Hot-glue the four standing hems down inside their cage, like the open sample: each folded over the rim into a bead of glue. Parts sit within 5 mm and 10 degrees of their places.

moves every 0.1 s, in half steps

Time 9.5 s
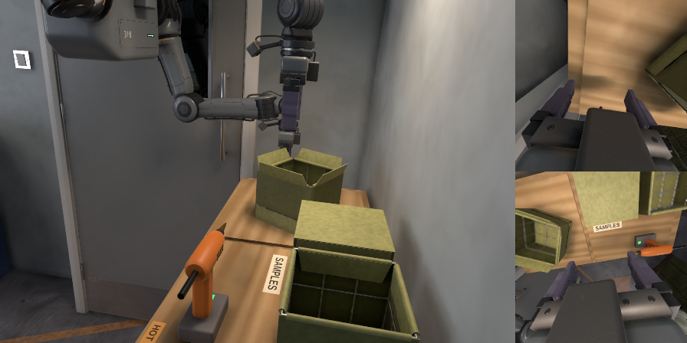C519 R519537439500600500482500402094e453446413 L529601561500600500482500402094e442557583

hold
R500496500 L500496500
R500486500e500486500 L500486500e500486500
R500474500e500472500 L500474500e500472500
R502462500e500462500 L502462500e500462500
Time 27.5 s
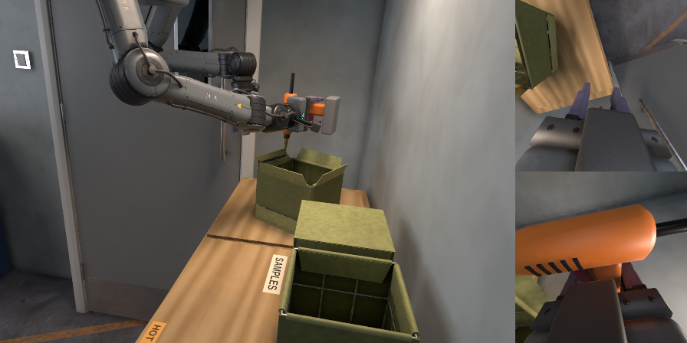C519 R549544531567500574500400500058e443517438 L489570548500600500423500564040e408514576

hold
hold
hold
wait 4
R500496500
hold
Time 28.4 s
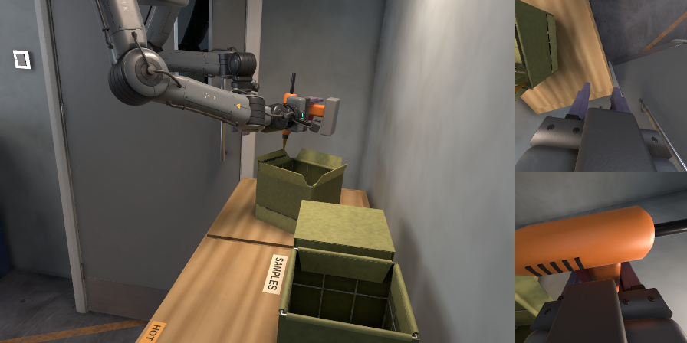C519 R548544530567500574500400500055e442517438 L489570548500600500423500564040e408514576

hold
hold
R510494495
R519488487498502500500
R530482476496508496500
R538480469494514494500
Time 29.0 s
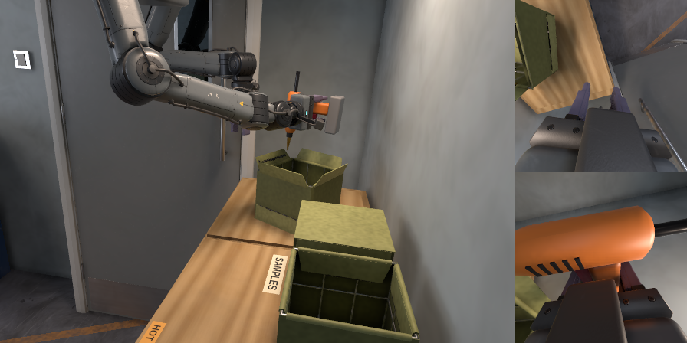C519 R552542528569500572499400501055e443517437 L489570548500600500423500564040e408514576

R540484465489522491500
R538488465485526487500
R534492466483528487500
R534490466485530487500
R534492464485530487500
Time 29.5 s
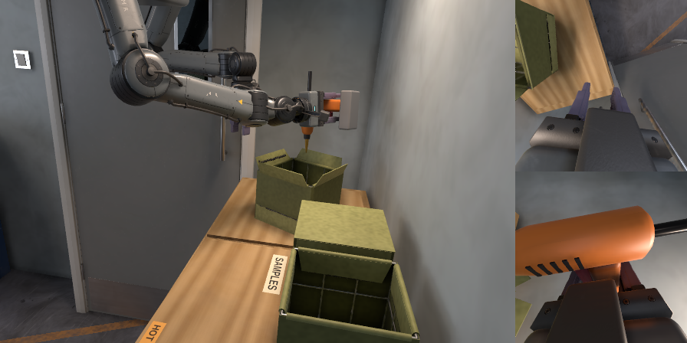C519 R562539518585500553490402516055e442518440 L489570548500600500423500564040e408514576

R536492464485528487500
R536490464485528487500
R534490464485530489500
R532492464485528489500
R534494464487526489500
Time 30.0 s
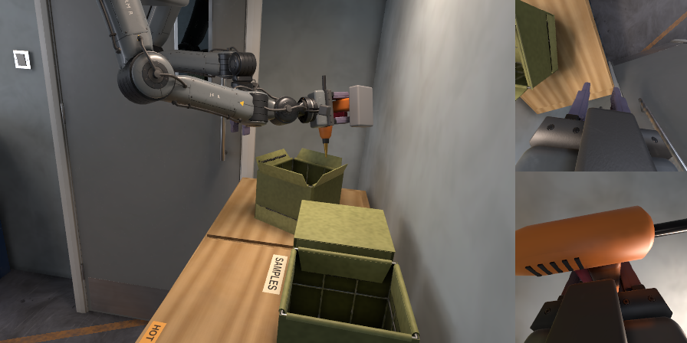C519 R571537509595496531486406532055e444519448 L489570548500600500423500564040e408514576

R534500466489518491500
R532506474494512494500
R525508478
R515508487500502500490
R505504492
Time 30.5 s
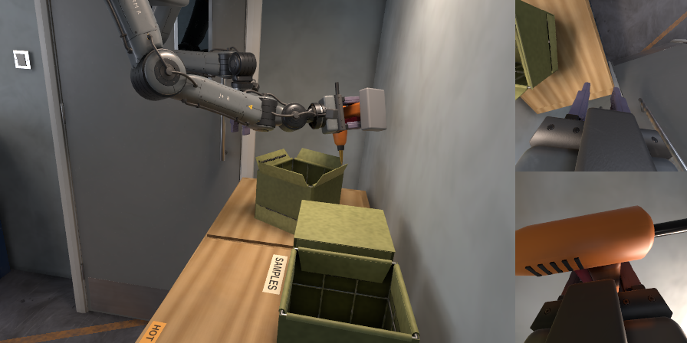C519 R578539500598492519484410540055e448517452 L489570548500600500423500564040e408514576

R497500492
R487498483
R478498473
R476500470
R476500472500500500495
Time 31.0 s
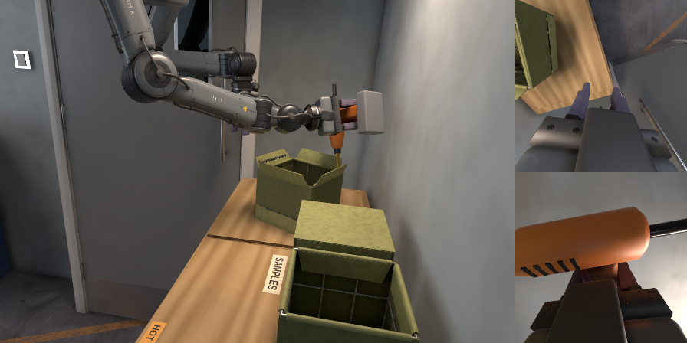C519 R574539495598492519485409540048e444518447 L489570548500600500423500564040e408514576

R478498471
R478498469
R478498469
R476498472
R476498472
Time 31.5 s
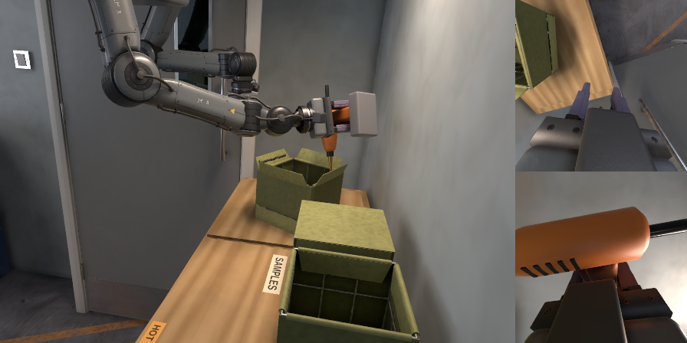C519 R568539487598492519485409540048e437519439 L489570548500600500423500564040e408514576

R478498469
R478498469
R476498470
R478498469
R478500471500500500510
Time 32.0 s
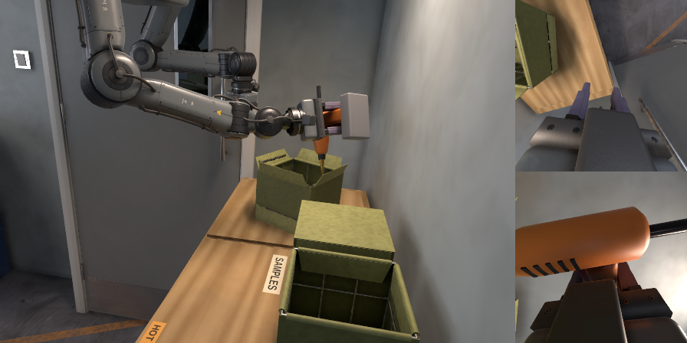C519 R561539479598492519485409540048e430519432 L489570548500600500423500564040e408514576

R485500479500500500505
R491498489
hold
R502498502
R504500502
